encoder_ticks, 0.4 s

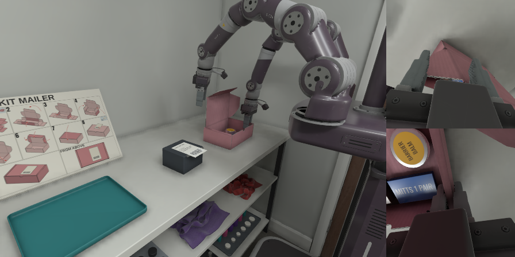R joints 5 29 43 91 1 13 -5, 422 -220 52, 5 0 -100, -2 -100 0, 14. L joints -15 35 19 74 7 41 34, 558 37 211, 17 -13 -98, 39 -90 19, 66. Torso joints 730. Base. Camera -2 849 423, 56 -76 -34, -80 -60 4
2106,2383,2539,3083,2061,2200,1991,14,1877,2444,2262,2894,2130,2510,2438,66,730,0,0,2048

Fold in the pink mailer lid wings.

2106,2386,2539,3082,2061,2200,1990,12,1844,2437,2281,2920,2100,2460,2599,66,730,0,0,2048
